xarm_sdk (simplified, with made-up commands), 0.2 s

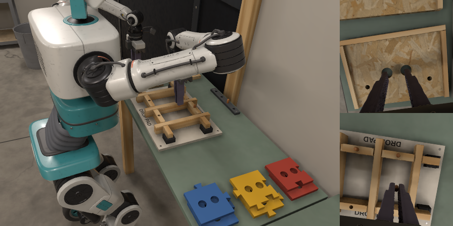R 379 -102 95, 10 -1 -100, -11 -99 0, 8. L 376 300 33, 0 0 -100, -6 -100 0, 37. Base. Camera -125 -842 707, 42 68 -60, 87 -50 5
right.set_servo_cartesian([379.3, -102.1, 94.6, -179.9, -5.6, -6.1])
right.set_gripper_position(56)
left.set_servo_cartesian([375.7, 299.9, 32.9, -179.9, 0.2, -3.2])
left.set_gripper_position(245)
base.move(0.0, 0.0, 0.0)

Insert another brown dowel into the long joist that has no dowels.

right.set_servo_cartesian([329.5, -94.7, 84.6, -179.9, -5.1, -6.1])
right.set_gripper_position(0)
left.set_servo_cartesian([375.7, 299.8, 32.8, -179.9, 0.2, -3.2])
base.move(0.1, 0.0, 0.0)
